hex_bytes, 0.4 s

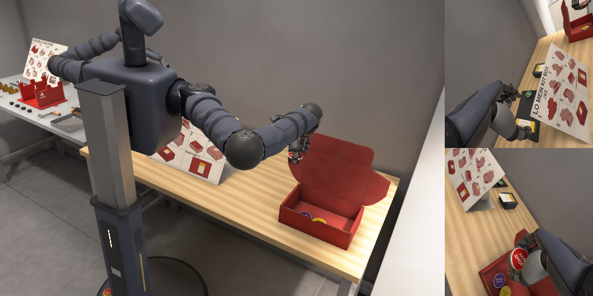R 262 631 1052, -1 100 -7, 7 7 100, 41, tips 15 17 124, 21 72 126, 4 74 125, -12 67 122, -28 69 109. L -288 519 1557, 9 100 2, -98 10 -19, 66, tips 15 -6 124, 21 -87 125, 4 -87 125, -12 -88 122, -28 -90 109. Base. Camera 1696, 1 50 87, 100 -2 0

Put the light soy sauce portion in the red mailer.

4DE678ACB82981D94EBA7800800800800800800800800800800800800800800800800800800800800800502800800800800800800800800800800800800800800800800800803
